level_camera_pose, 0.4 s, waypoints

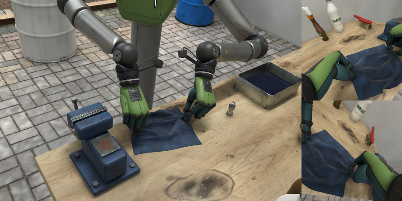R 9 588 611, -5 100 -1, 41 1 -91, 0, tips 15 39 123, 16 55 124, 6 45 63, -10 43 56, -22 42 51. L 171 587 675, -38 91 -14, -34 1 94, 0, tips 16 -36 126, 17 -51 125, 6 -44 66, -10 -42 59, -21 -41 53. Camera 1518, 5 62 79, 100 -9 0
R502647403495600499541501409000t500500500i500500500m500500500r500500500l500500500 L543647419462591486466501594000t500500500i500500500m500500500r500500500l500500500

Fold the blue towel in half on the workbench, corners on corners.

Rt501512495i502489495m500500501 L543647419462591486466501594017t500512498i499482500m500501508r500501506l500501506
